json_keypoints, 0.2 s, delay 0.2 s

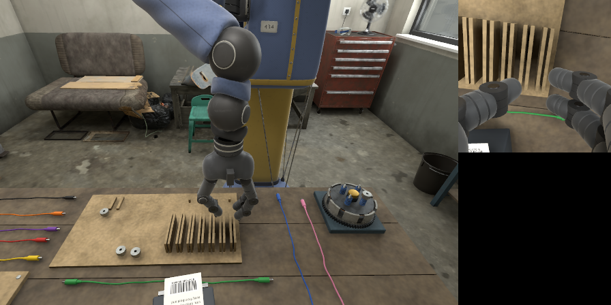R 824 -196 130, 1 1 -100, -12 99 1, 26, tips 0 -25 176, 15 23 178, -15 24 178. Base. Camera 1228 -190 579, -82 -1 -57, -2 100 1
{"arm": {"points": [823.7, -197.2, 250.4, 827.2, -219.4, 130.3, 821.8, -173.4, 130.5], "thumb": [0.0, -25.2, 176.4], "index": [15.2, 23.4, 177.8], "middle": [-15.2, 23.8, 178.1]}, "base": [0.0, 0.0, 0.000]}

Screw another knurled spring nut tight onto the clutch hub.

{"arm": {"points": [846.2, -293.9, 236.1, 857.3, -315.0, 116.2, 836.4, -273.1, 116.0], "thumb": [0.0, -25.2, 176.3], "index": [15.2, 23.5, 177.3], "middle": [-15.2, 23.7, 178.1]}, "base": [0.0, -0.1, 0.000]}
